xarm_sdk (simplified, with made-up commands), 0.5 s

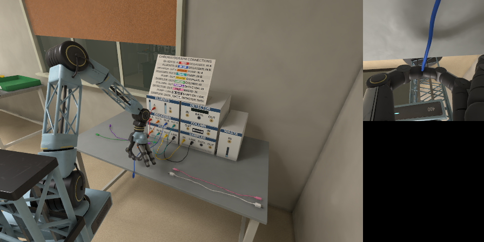R 479 -104 63, -38 4 -92, -32 -94 9, 0, tips 0 -12 158, 30 115 165, 0 6 160, -30 115 164. Base. Camera -340 -492 774, 88 13 -45, 16 -99 4
arm.set_servo_cartesian([479.1, -104.0, 63.4, 174.6, 22.0, -20.5])
arm.set_gripper_position(0)
arm.move_thumb(0.0, -12.3, 158.4)
arm.move_index(30.3, 115.2, 165.2)
arm.move_middle(0.0, 6.2, 159.9)
arm.move_ring(-30.3, 115.0, 164.3)
base.move(0.0, 0.0, 0.0)

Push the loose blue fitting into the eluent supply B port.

arm.set_servo_cartesian([513.1, -113.2, 117.6, 174.5, 22.3, -20.4])
arm.move_thumb(0.0, 4.4, 146.5)
arm.move_index(30.3, 108.6, 169.5)
arm.move_middle(0.0, -18.7, 141.1)
arm.move_ring(-30.3, 99.5, 173.1)
